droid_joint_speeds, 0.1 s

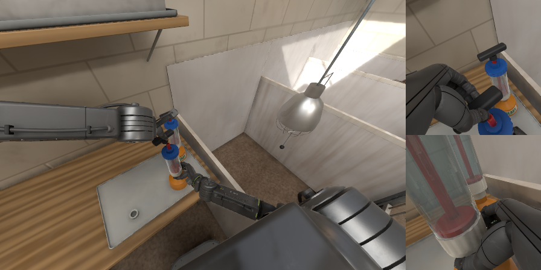R joints 0 25 -41 101 -36 -26 131, 481 -51 949, 46 76 -46, 87 -50 4, 48, tips 13 9 104, 17 70 105, 3 69 105, -10 69 102, -24 71 91. L joints 116 19 -111 118 63 -68 129, 479 -40 1220, 8 -33 -94, -97 -23 0, 16, tips 14 -25 104, 17 -55 105, 4 -52 105, -10 -49 102, -23 -49 92. Torso joints 899. Base. Camera 127 -34 1569, 62 -28 -73, -41 -91 0

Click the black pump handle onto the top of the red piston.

[0.00, 0.00, 0.00, 0.00, 0.00, 0.00, 0.00, 0.42, 0.000, 0.000, 0.000, 0.000, 0.000, 0.000, 0.000, 0.000, 0.000, 0.000, 0.000, 0.000, 0.000, 0.000, 0.000, 0.01, -0.04, -0.02, -0.02, 0.01, 0.02, 0.01, 0.99, 0.000, 0.000, 0.000, 0.000, 0.000, 0.000, 0.000, 0.000, 0.000, 0.000, 0.000, 0.000, 0.000, 0.000, 0.000, 0.000, 0.000, 0.000, 0.00]
